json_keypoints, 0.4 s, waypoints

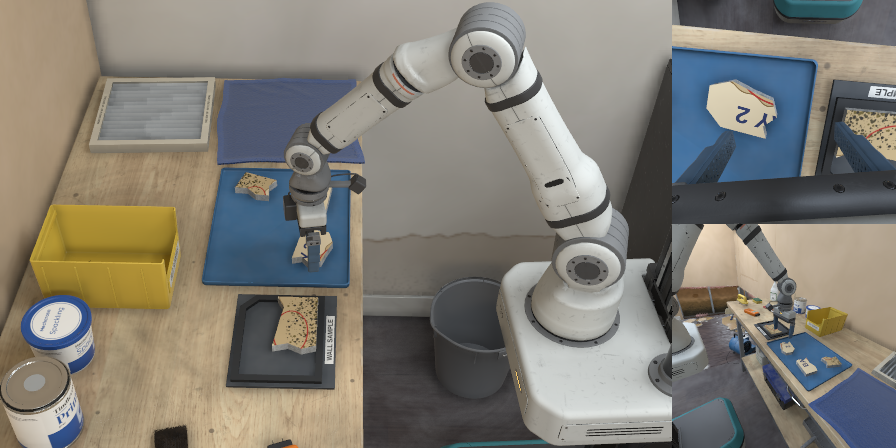R 518 -164 81, 1 0 -100, -11 99 0, 104. Base. Camera 539 1018 1237, -4 -73 -68, -100 5 1
{"arm": {"points": [517.5, -164.0, 201.3, 524.9, -225.6, 81.4, 511.9, -102.5, 81.3]}, "base": [0.0, 0.0, 0.000]}

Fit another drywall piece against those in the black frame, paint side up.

{"arm": {"points": [509.9, -218.2, 180.2, 492.7, -278.2, 60.5, 526.8, -159.3, 60.0]}, "base": [0.1, 0.0, 0.000]}
